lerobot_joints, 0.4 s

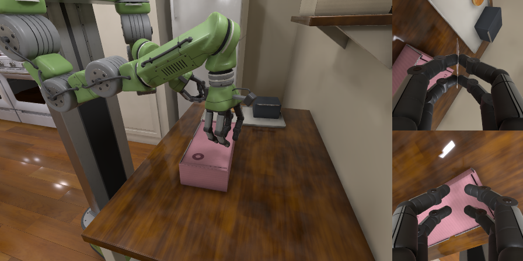R joints -18 26 70 19 127 139 -114, 610 -27 157, 10 3 -99, -20 -98 -5, 20, tips 19 -18 147, 18 18 146, -18 17 147, -18 -18 146. L joints -38 -43 82 91 58 156 0, 412 177 178, 45 59 -67, 29 61 73, 0, tips 19 6 146, 18 -5 145, -18 -6 146, -18 6 147. Torso joints 624. Base. Camera 800 -458 444, -48 73 -49, 84 54 -3
{"right_j1.pos": -17.8, "right_j2.pos": 26.0, "right_j3.pos": 70.0, "right_j4.pos": 18.8, "right_j5.pos": 126.5, "right_j6.pos": 139.4, "right_j7.pos": -113.8, "right_grip.pos": 16, "right_thumb_x.pos": 18.5, "right_thumb_y.pos": -18.0, "right_thumb_z.pos": 146.5, "right_index_x.pos": 18.4, "right_index_y.pos": 17.7, "right_index_z.pos": 146.5, "right_middle_x.pos": -18.4, "right_middle_y.pos": 17.5, "right_middle_z.pos": 146.5, "right_ring_x.pos": -18.4, "right_ring_y.pos": -17.7, "right_ring_z.pos": 146.4, "left_j1.pos": -37.8, "left_j2.pos": -43.3, "left_j3.pos": 82.2, "left_j4.pos": 91.0, "left_j5.pos": 57.9, "left_j6.pos": 155.7, "left_j7.pos": -0.1, "left_grip.pos": 0, "left_thumb_x.pos": 18.5, "left_thumb_y.pos": 6.4, "left_thumb_z.pos": 145.7, "left_index_x.pos": 18.4, "left_index_y.pos": -5.4, "left_index_z.pos": 145.4, "left_middle_x.pos": -18.4, "left_middle_y.pos": -5.6, "left_middle_z.pos": 146.4, "left_ring_x.pos": -18.4, "left_ring_y.pos": 5.9, "left_ring_z.pos": 146.9, "t1.pos": 623.6, "forward.pos": 0.0, "left.pos": 0.0, "turn_left.pos": 0.0}

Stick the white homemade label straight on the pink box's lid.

{"right_j1.pos": -17.8, "right_j2.pos": 26.0, "right_j3.pos": 70.2, "right_j4.pos": 18.8, "right_j5.pos": 126.4, "right_j6.pos": 139.4, "right_j7.pos": -113.9, "right_grip.pos": 16, "right_thumb_x.pos": 18.7, "right_thumb_y.pos": -18.8, "right_thumb_z.pos": 146.5, "right_index_x.pos": 18.4, "right_index_y.pos": 17.1, "right_index_z.pos": 146.4, "right_middle_x.pos": -18.4, "right_middle_y.pos": 17.8, "right_middle_z.pos": 146.6, "right_ring_x.pos": -18.4, "right_ring_y.pos": -17.2, "right_ring_z.pos": 146.3, "left_j1.pos": -45.3, "left_j2.pos": -30.9, "left_j3.pos": 59.3, "left_j4.pos": 102.8, "left_j5.pos": 87.5, "left_j6.pos": 122.8, "left_j7.pos": 7.6, "left_grip.pos": 0, "left_thumb_x.pos": 18.5, "left_thumb_y.pos": -0.5, "left_thumb_z.pos": 142.4, "left_index_x.pos": 18.4, "left_index_y.pos": 4.6, "left_index_z.pos": 140.4, "left_middle_x.pos": -18.4, "left_middle_y.pos": 7.1, "left_middle_z.pos": 140.5, "left_ring_x.pos": -18.4, "left_ring_y.pos": -10.1, "left_ring_z.pos": 139.5, "t1.pos": 622.7, "forward.pos": 0.1, "left.pos": 0.0, "turn_left.pos": 0.0}
